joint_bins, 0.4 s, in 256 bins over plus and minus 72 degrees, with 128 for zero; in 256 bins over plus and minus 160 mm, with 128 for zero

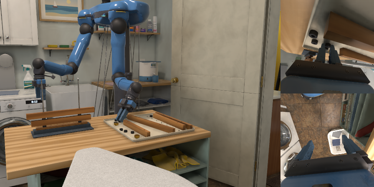R joints -22 28 77 0 -106 26, 561 -18 951, 0 0 -100, 7 100 0, 94. L joints 72 -9 100 39 -73 -69, 318 523 864, 66 11 -74, -16 99 0, 17. Torso joints 763. Base. Camera 1192 1666 1245, -66 -73 -16, -74 67 0

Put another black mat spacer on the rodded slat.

128 128 128 128 128 128 255 127 128 141 126 119 137 0 128 128 128 128
